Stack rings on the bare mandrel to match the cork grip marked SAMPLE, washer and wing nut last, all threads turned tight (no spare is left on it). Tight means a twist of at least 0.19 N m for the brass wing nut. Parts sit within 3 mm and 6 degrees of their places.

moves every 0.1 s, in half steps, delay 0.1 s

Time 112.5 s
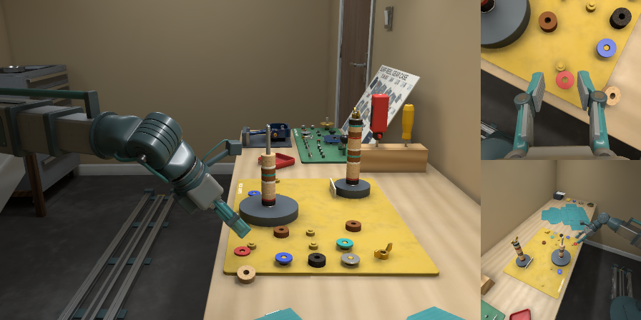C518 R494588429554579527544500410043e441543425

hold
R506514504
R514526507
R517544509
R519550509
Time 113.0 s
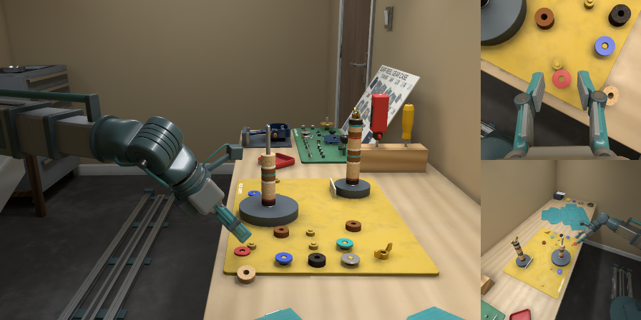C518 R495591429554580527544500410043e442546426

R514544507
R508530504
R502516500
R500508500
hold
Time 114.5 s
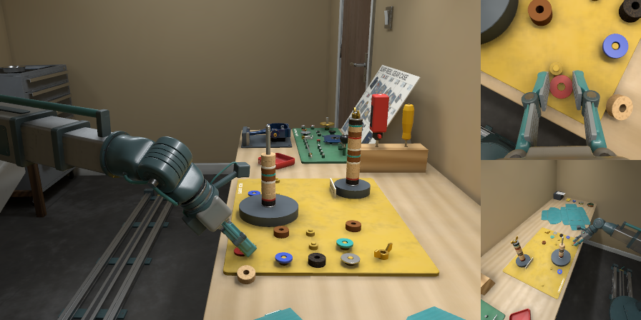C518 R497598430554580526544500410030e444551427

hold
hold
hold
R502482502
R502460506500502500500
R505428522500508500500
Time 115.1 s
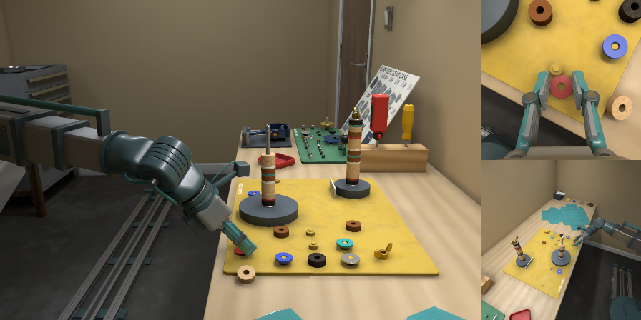C518 R497596430554580526544499410029e444549427

R509406543502514500500
R512396559500518500500
R514392569500522500500
R514390573500524500500
R516390575500524500500
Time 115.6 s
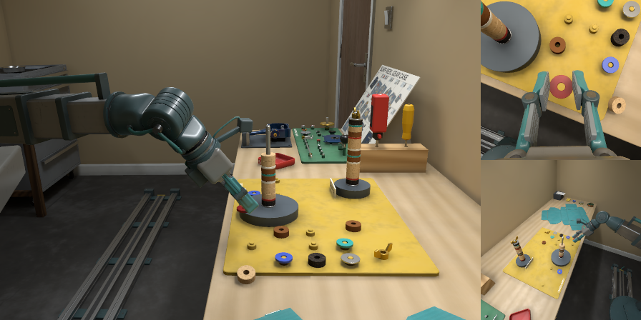C518 R499575442557580519532500405029e444532440

R516390575500524498500
R518392575500524498500
R519394577500526498500
R525400582500528500500
R537414584500532500500
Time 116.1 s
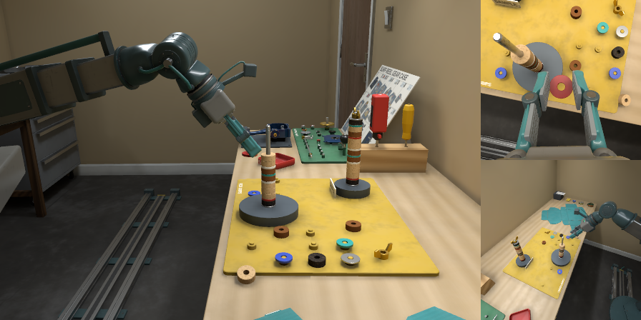C518 R503552458559580507513499401029e446513459

R547430585500532500500
R550456573500530498500
R545478557500524498500
R528494534
hold
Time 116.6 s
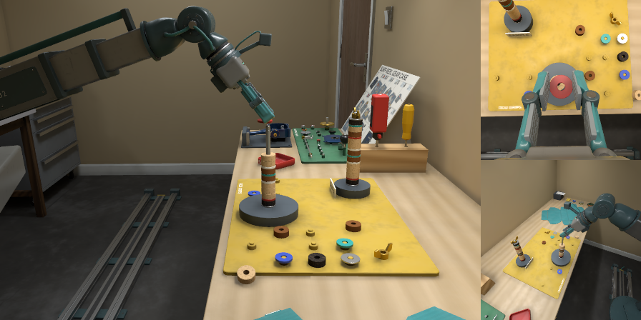C518 R512543472560580495494499400029e454505476

R504500504
hold
hold
R500504500
R500508500
R500512500
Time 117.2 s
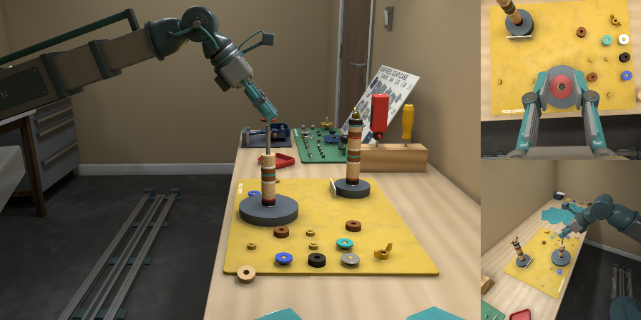C518 R512544472560580495493499400029e454505477

R500514500
R500516500
R500518500
R498528500
R498540500
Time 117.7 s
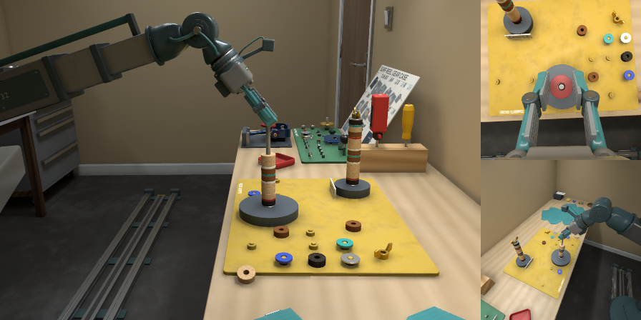C518 R512547472560580495493499400029e454508477

R498556500
R500566500
R500564500
R500554500
R500534500
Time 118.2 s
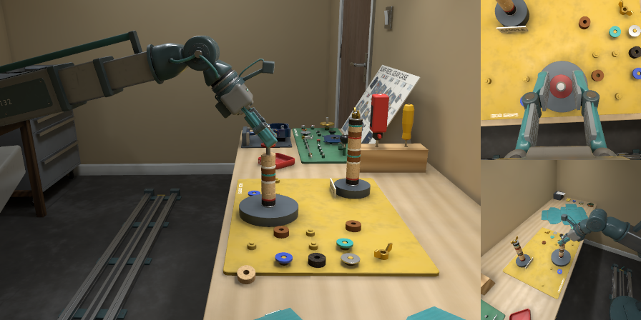C518 R512559472560580495493499400029e454519477

R500518500502500500513
hold
hold
hold
hold
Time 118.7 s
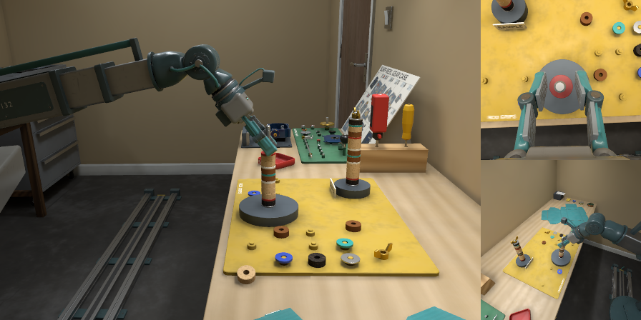C518 R512562472560580496493500400042e454521476

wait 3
R474494502
R448486497
R436482470500498500500
R448488435500496500500
R490506407500492500500
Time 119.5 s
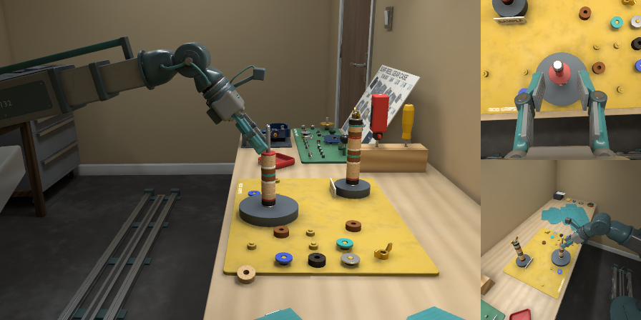C518 R505559470560580496494500400042e445519473

R530524400500492500500
R571544418500492500500
R598558442
R612566469500496500500
R619568485
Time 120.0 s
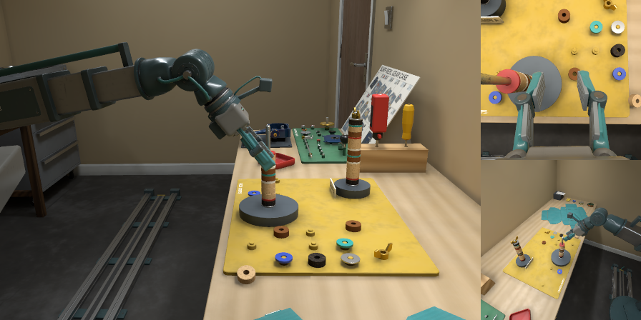C518 R515566453560580500499500400042e459526458

R619568493498498500500
R618570497500498500500
R618568499500498500500
R614566499500498500500
R596556500
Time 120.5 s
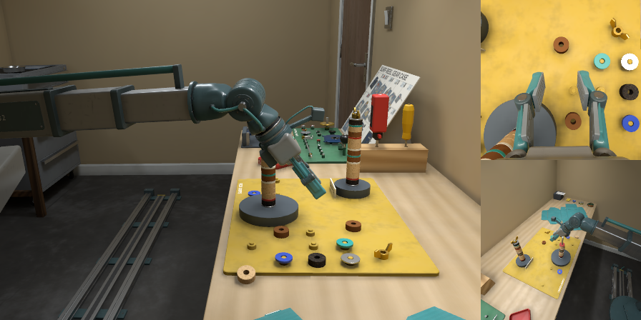C518 R540581452560580501501500400042e483538456

R574542498500498500500
R542524499
R520510499
hold
hold
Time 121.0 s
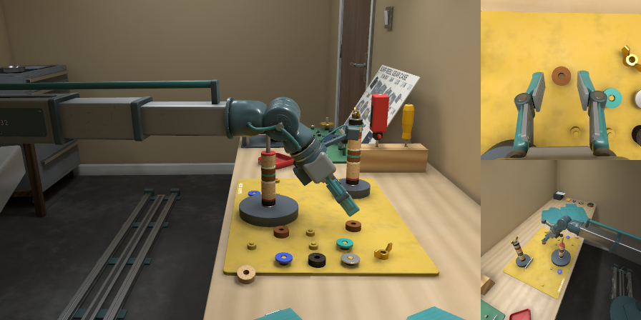C518 R552588452560580501502500400042e493543455

hold
R510520501
R520540499
R524556499
R520558499
R510538501
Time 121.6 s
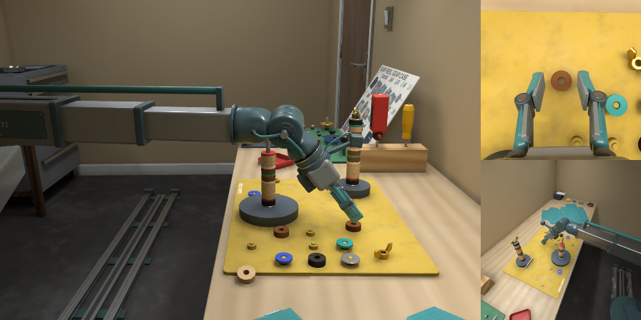C518 R555594452560580501502500400042e496549455

hold
hold
R500500500500500500482
hold
hold
hold
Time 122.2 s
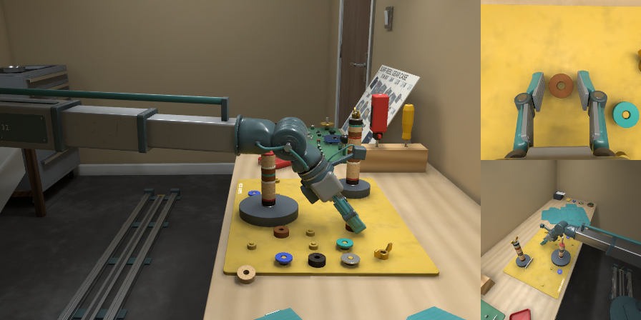C518 R556598452560580501502500400041e497551455

hold
hold
hold
hold
R500500500500500500490
hold
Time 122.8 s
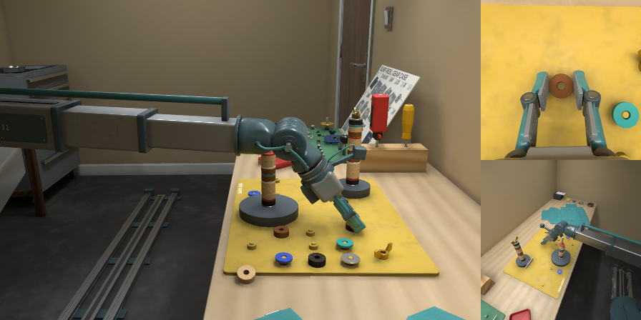C518 R556598452560580501502500400032e497551455

hold
hold
hold
R498480502
R494456504
R479424513
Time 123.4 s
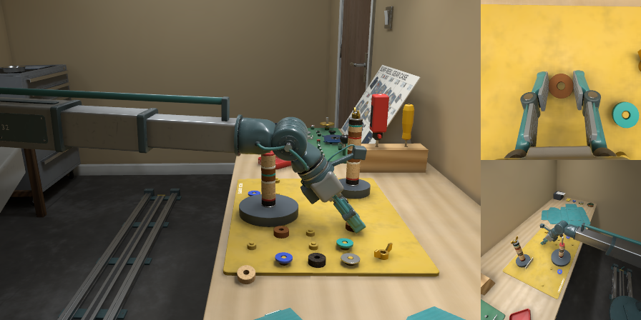C518 R556597452560580501502500400031e497549456

R463406522
R448392531
R438388534
R434386536
R434386538500502500500
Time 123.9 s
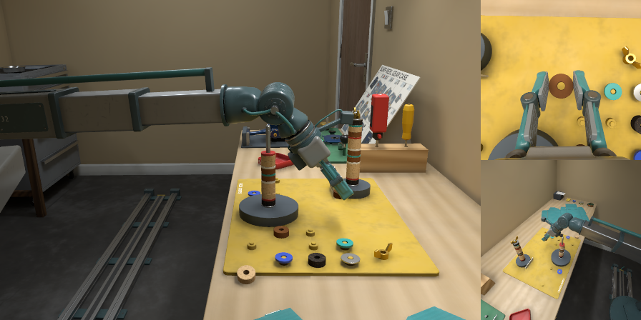C518 R547576457560580501502500400031e486530461

R434388538
R434390538
R425396540500502500500
R417402539500504500500
R405420540500508500500
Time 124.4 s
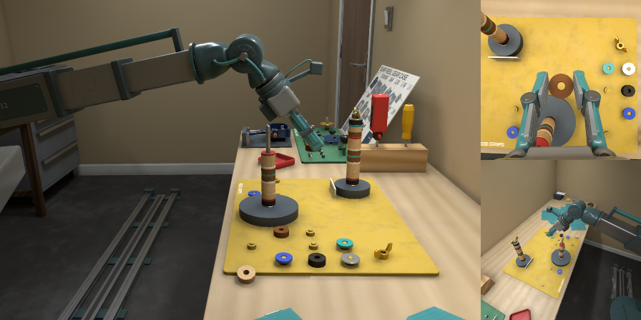C518 R532553465560580500500500400031e472511469

R402440538500510500500
R410464533500510500500
R428484524500508500500
R457496511
hold
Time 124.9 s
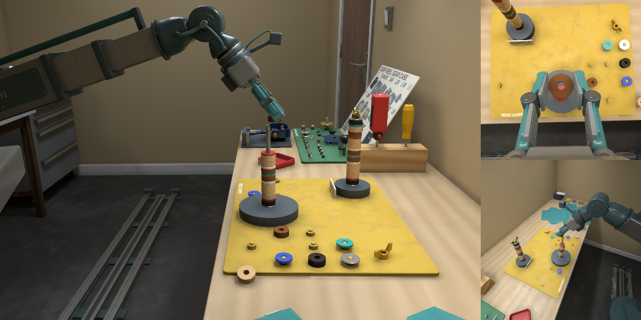C518 R514543472560580496494500400031e455505476

R496500502
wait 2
R500500500500502500500
hold
R500504500
R500508500
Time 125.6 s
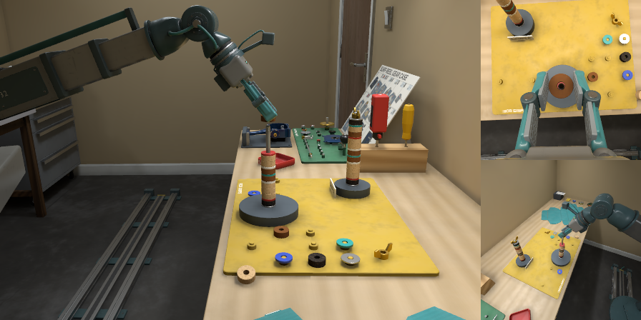C518 R512543472560580496493500400031e454505476

R500512500
R500514500
R500516500
R500522500
R498540500
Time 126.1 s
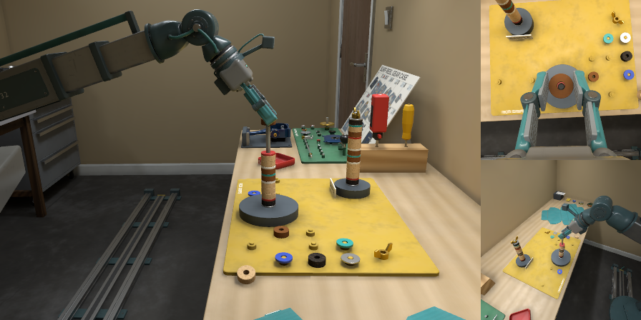C518 R512545472560580496493500400031e454507476

R498560500
R500578500
R500574500
R500552500
R500530500500500500511
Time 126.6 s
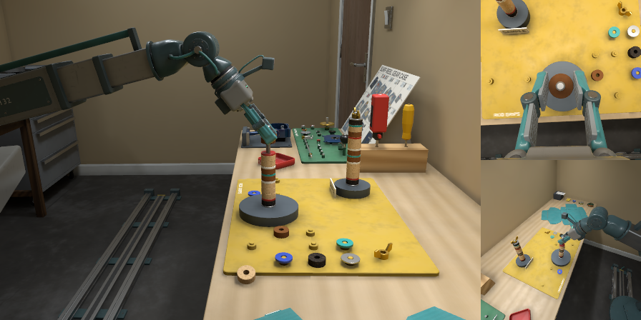C518 R512558472560580496493500400031e454519476

R500510500
hold
hold
hold
hold
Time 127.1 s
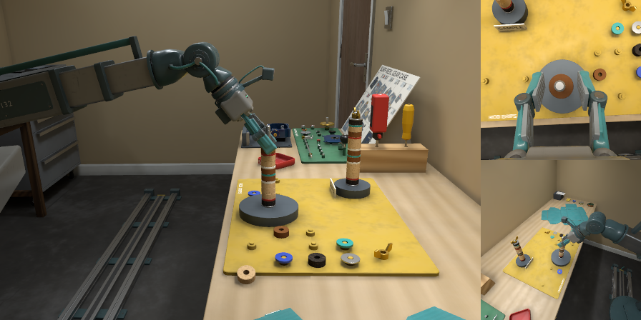C518 R512560472560580496493500400043e454520476

R472492502
R446488499
R425498473502502500500
R427516442506504500500
R441540408508508502500
R453552389510510503500
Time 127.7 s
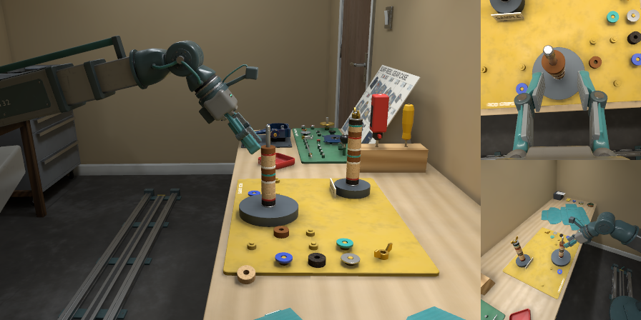C518 R501561467560580496492502400043e442521470

R463558380510514503500
R471562376512516503500
R480560375514518501500
R486560373516518501500
R492558371518522503500
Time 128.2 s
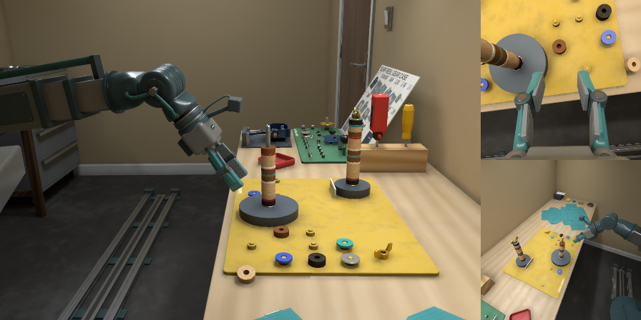C518 R494573442559581497481510402043e437531448

R498556372520524503500
R504556372522524503500
R505552376522524503500
R506544394518522503500
R505534418514518503500
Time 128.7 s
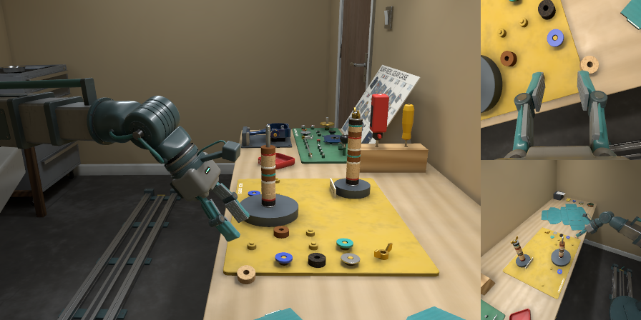C518 R494585415557582501466524409043e440540424

R503520452
hold
hold
hold
R510520503
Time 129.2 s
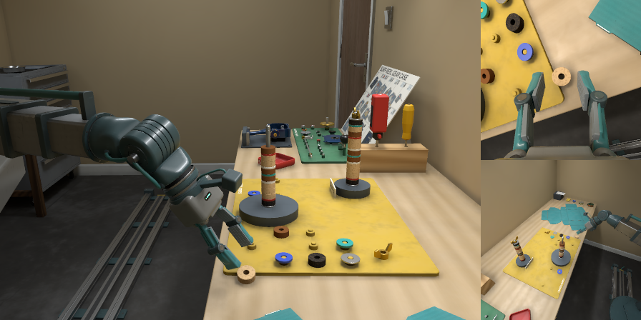C518 R495588407556583501460528413043e441542419

R520540505
R524556507
R517556509
R508538508
R504520506
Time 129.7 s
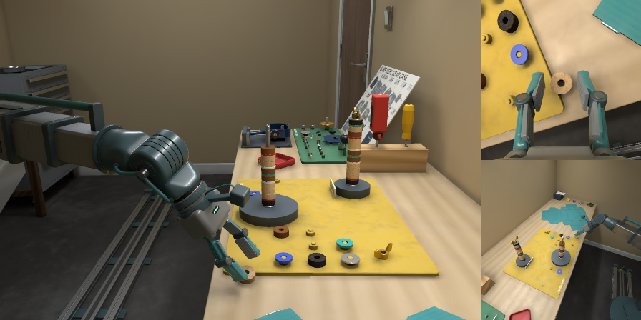C518 R498597408556583501460528413043e444549420

hold
R500500500500500500481
hold
hold
R500500500
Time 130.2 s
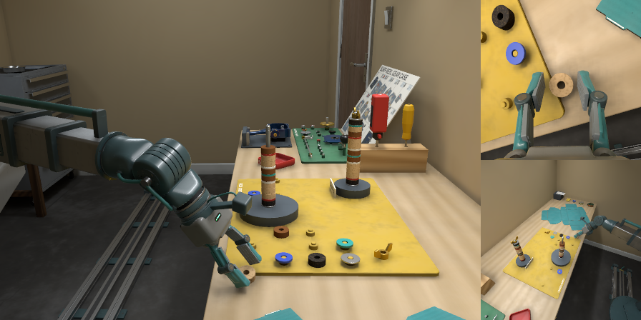C518 R498598408556583501460528413037e444550420

hold
hold
hold
R500500500500500500492
hold
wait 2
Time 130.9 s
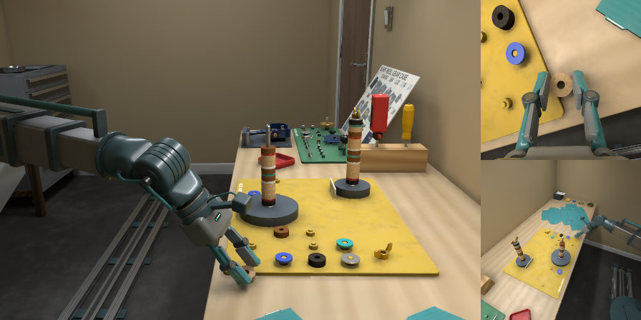C518 R498598408556583501460528413029e444550420

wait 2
R500496500
R500488502
R502466504
R503442514498498500500
R510422537496496500500
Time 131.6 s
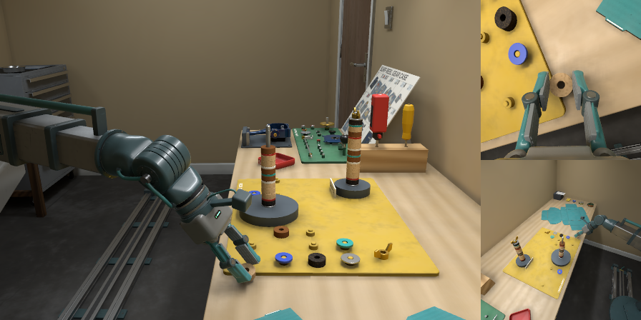C518 R498595409556583501460528413029e445546421

R516410561492492500500
R521408581492490500500
R523406590490490499500
R522406594490490497500
R522406594490488497500
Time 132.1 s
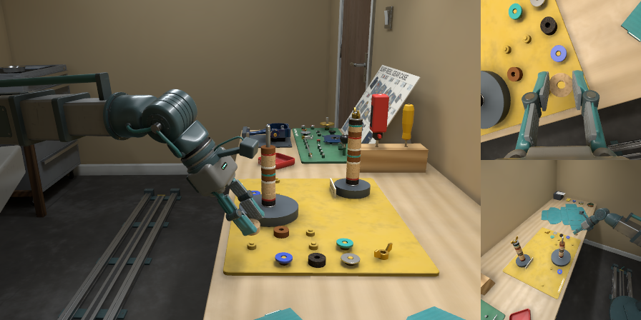C518 R502576423556583499465523409029e447530435

R522408594490488497500
R525408592492488498500
R524410594492488500500
R524410596490488497500
R524416602488484497500
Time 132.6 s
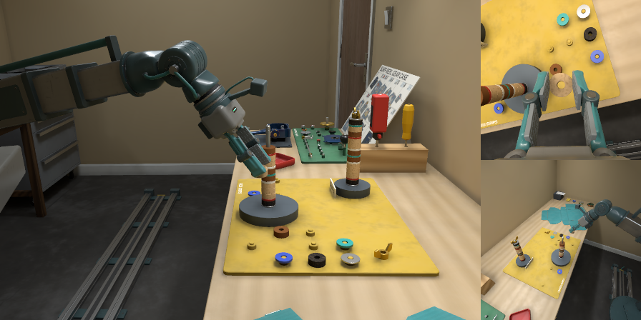C518 R507557442557582498473517405029e451514452

R522424605484482497500
R521440611482478497500
R519454611480478497500
R514472595482478497500
R510484573486482497500
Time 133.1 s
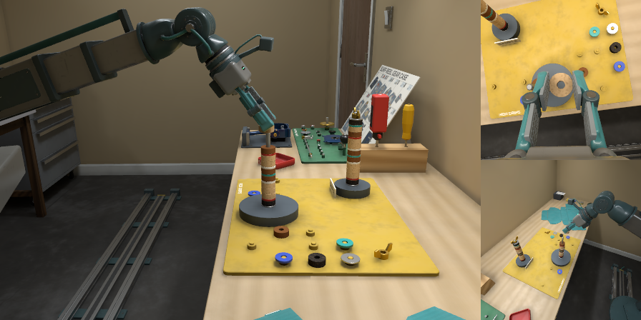C518 R511543465559581496486505401029e454504472

R505494542492488500500
R503500520
hold
hold
hold
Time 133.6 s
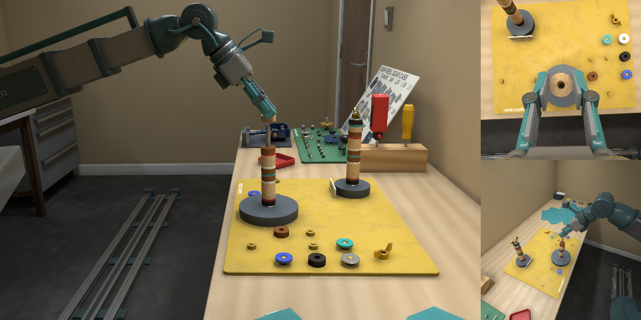C518 R512542472560580496493500400029e454504476

R500504500
R500508500
R500512500
R500514500
R500514500
R500518500
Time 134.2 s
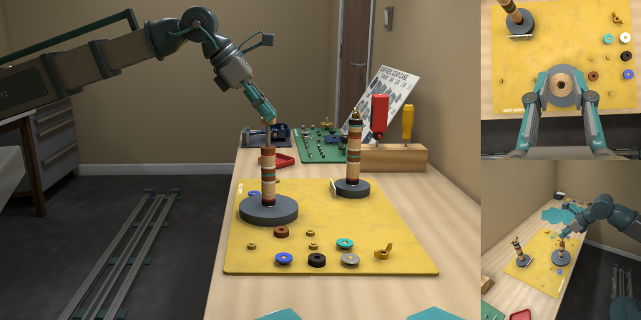C518 R512544472560580496493500400029e454506476

R498532500
R498548500
R500566500
R500558500
R500540500
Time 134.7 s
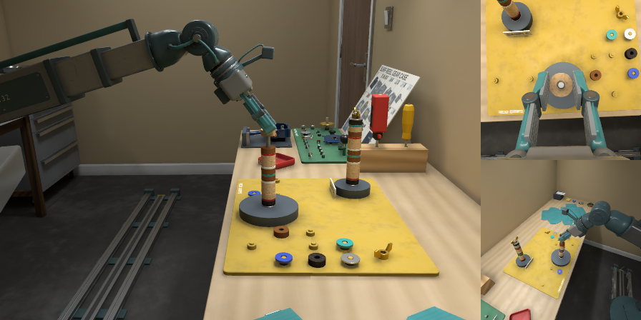C518 R512552472560580496493500400029e454514476

R500524500500500500513
hold
hold
hold
hold
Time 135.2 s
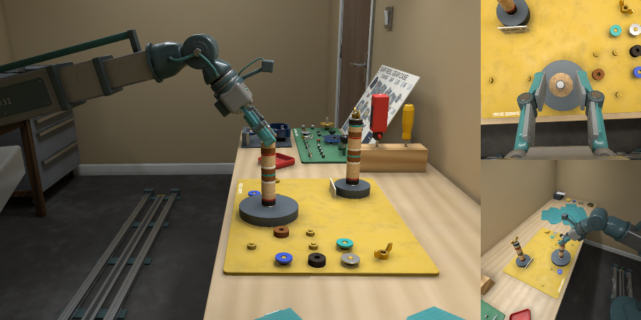C518 R512556472560580496493500400042e454516476

hold
R474492500
R446488499
R425502477500502500500
R427526452500506500500
R459556423500510500500
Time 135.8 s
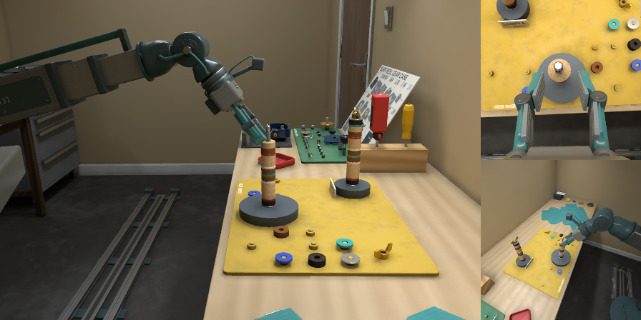C518 R503556471560580496493500400042e444517474

R496572408500516500500
R540578408498520500500
R571574414498524500500
R597564424498528500500
R608558432500528500500
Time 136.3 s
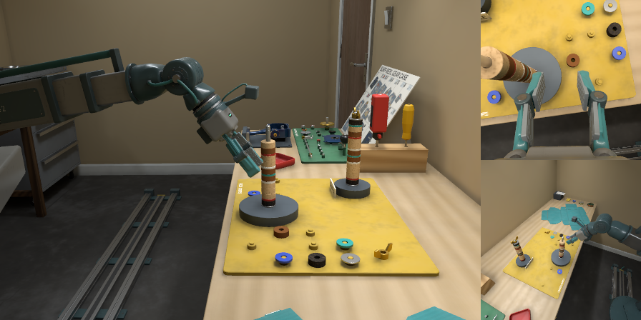C518 R507570453559580488480500402042e451529463

R616554437500528500500
R616552439500528500500
R616550441500528500500
R612548445500528500500
R595542454498522500500
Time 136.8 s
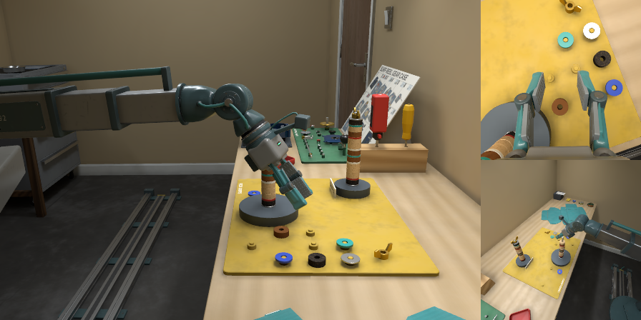C518 R531582440555580477461500408042e478538457

R572532464498518500500
R541520478
R519508489
hold
hold
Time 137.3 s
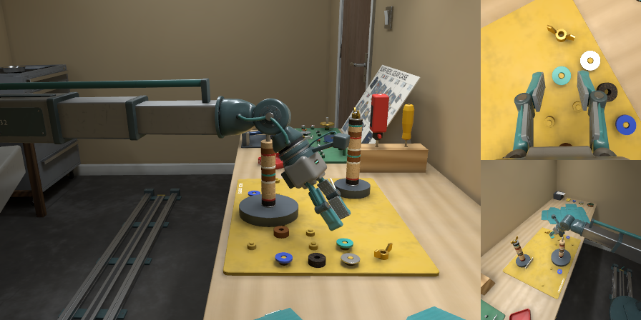C518 R543587434553580471452500412042e489542455

hold
R510520495
R519540489
R523556487
R517556491
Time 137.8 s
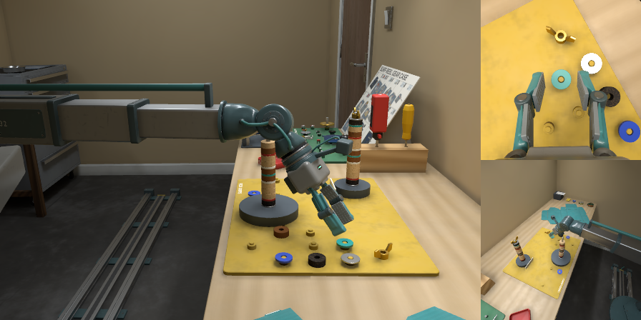C518 R545592432553580471452500412042e491546454

R508538496
hold
hold
R500502500500500500482
hold
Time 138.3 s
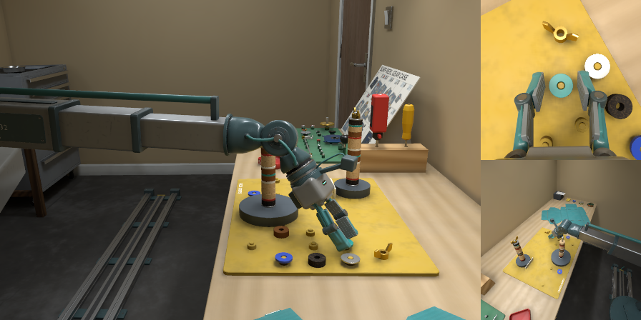C518 R546597432553580471452500412042e492550453

R500500500
hold
hold
hold
R500500500500500500492
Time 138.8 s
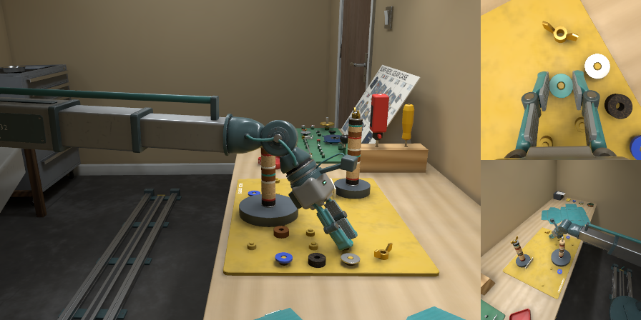C518 R546597432553580471452500412030e492550453

hold
hold
R500496500
R500488500
R496464504
R491442510500498500500
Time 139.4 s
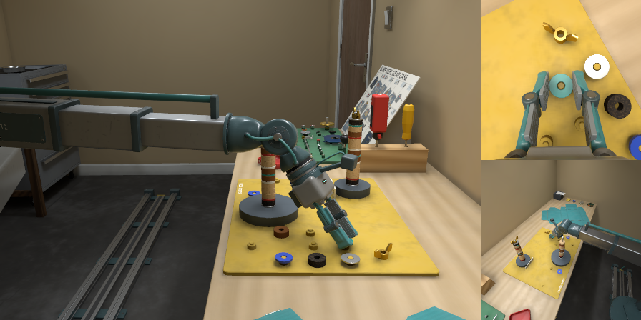C518 R546595432553580471452500412030e492549453

R476418525500494500500
R459404542500488500500
R447400555500484500500
R440398561500484500500
R440400563500484500500
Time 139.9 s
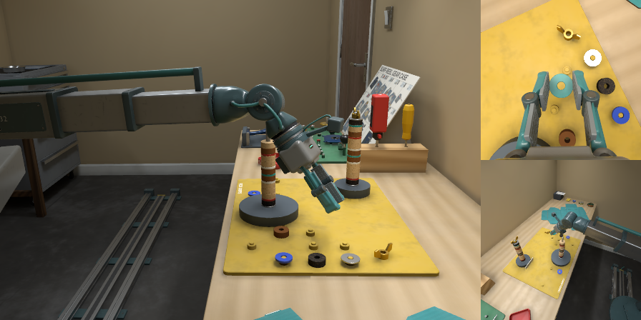C518 R538576440555580475459500409030e483532459

R440400565500482500500
R438400564500482500500
R438402564500482500500
R438406566500480500500
R437412574500478500500
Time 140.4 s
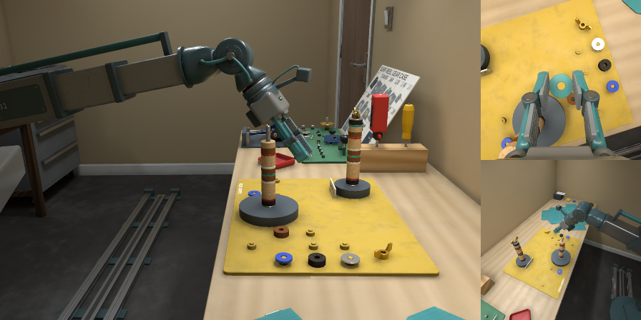C518 R525555454557580482471499404029e468515467

R437426582500472500500
R437442586500470500500
R447466579502472500500
R462484562502476500500
R480498537
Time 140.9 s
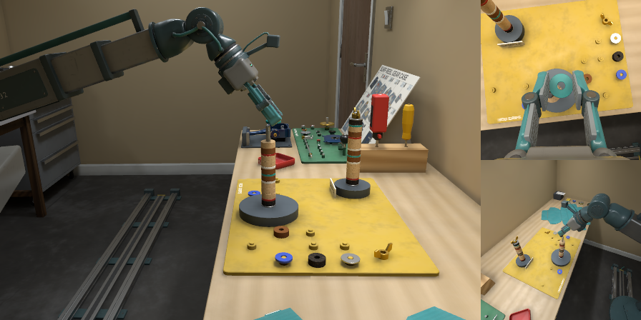C518 R513544470560580493489500401029e455505476

R493502518500492500500
R498500506
hold
R500500500
hold
R500504500
R500506500
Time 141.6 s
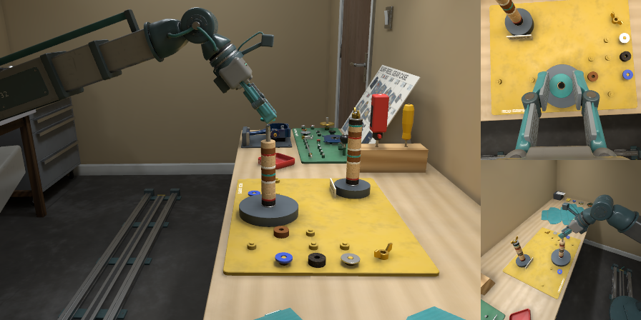C518 R512544472560580495493500400029e454506477

R500510500
R500514500
R500516500
R500516500
R500522500
